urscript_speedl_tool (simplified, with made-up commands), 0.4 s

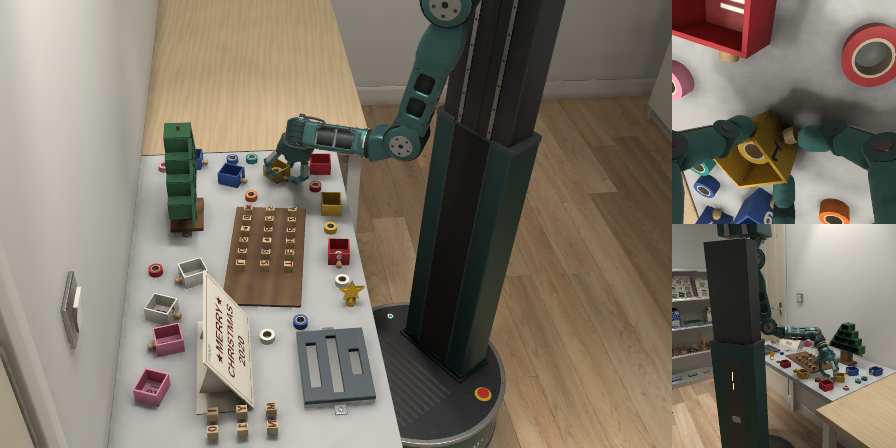R -83 1198 1622, -24 94 23, -26 16 -95, 44, tips 0 -35 152, 18 11 148, -31 18 152. Base. Camera 1228, 3 64 76, 100 -4 0

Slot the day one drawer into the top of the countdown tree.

speedl(in_tool([-0.025, -0.003, -0.049, 0.00, 0.00, 0.01]), a=5)
rq_move(205)
set_thumb([0.000, 0.000, 0.000])
set_index([0.000, 0.000, 0.000])
set_middle([0.000, 0.000, 0.000])
set_base([0.000, 0.000, 0.000])
